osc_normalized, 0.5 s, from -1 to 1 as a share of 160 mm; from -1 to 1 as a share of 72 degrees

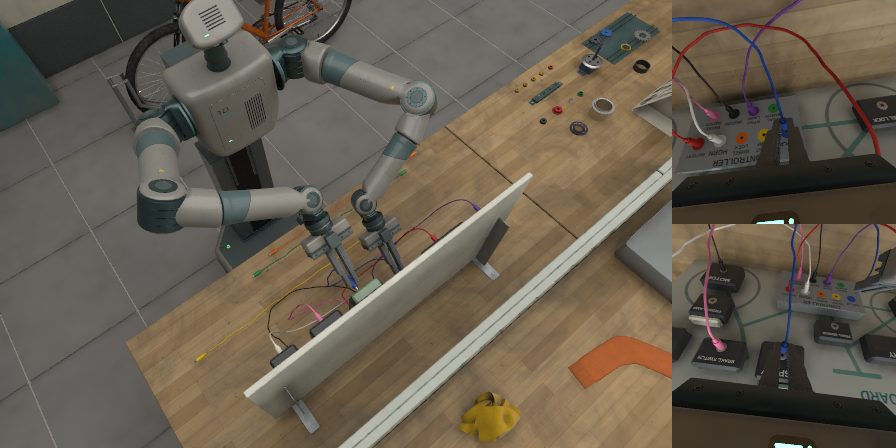R 737 -60 1189, 70 0 -71, 0 100 0, 12. L 734 140 970, 71 0 -71, 0 100 0, 12. Base. Camera 1094 -351 2341, -39 28 -88, 62 79 -3

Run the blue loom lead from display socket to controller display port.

[0.002, -0.003, -0.001, 0.000, 0.000, 0.000, 1.00, 0.006, 0.002, 0.000, 0.000, 0.000, 0.000, 1.00, 0.000, 0.000, 0.000]
